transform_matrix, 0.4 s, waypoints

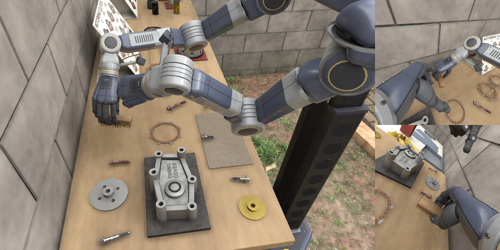R 612 -70 101, 3 15 -99, 17 97 15, 26, tips 16 24 124, 22 66 125, 4 65 125, -13 64 122, -28 61 109. L 515 3 252, -11 -62 -78, -98 17 0, 71, tips 15 12 123, 15 -106 124, 6 -43 74, -10 -40 66, -21 -39 60. Base. Camera 479 647 718, -11 -72 -68, -99 14 1
right matrix: -0.984 0.174 0.028 0.612 0.176 0.973 0.147 -0.070 -0.002 0.150 -0.989 0.101; gripper: 0.026; thumb: 0.016 0.024 0.124; index: 0.022 0.066 0.125; middle: 0.004 0.065 0.125; ring: -0.013 0.064 0.122; little: -0.028 0.061 0.109
left matrix: -0.138 -0.985 -0.108 0.515 -0.764 0.175 -0.621 0.003 0.630 -0.003 -0.776 0.252; gripper: 0.071; thumb: 0.015 0.012 0.123; index: 0.015 -0.106 0.124; middle: 0.006 -0.043 0.074; ring: -0.010 -0.040 0.066; little: -0.021 -0.039 0.060
base: 0.000 0.000 0.000

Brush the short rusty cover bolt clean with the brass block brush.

right matrix: -0.984 0.176 0.021 0.613 0.177 0.973 0.149 -0.070 0.006 0.150 -0.989 0.101; gripper: 0.012; thumb: 0.016 0.056 0.112; index: 0.021 0.049 0.119; middle: 0.005 0.055 0.122; ring: -0.012 0.059 0.120
left matrix: -0.134 -0.986 -0.103 0.516 -0.762 0.169 -0.625 0.003 0.633 -0.005 -0.774 0.252; gripper: 0.072; index: 0.015 -0.105 0.123; middle: 0.006 -0.044 0.074; little: -0.022 -0.039 0.060
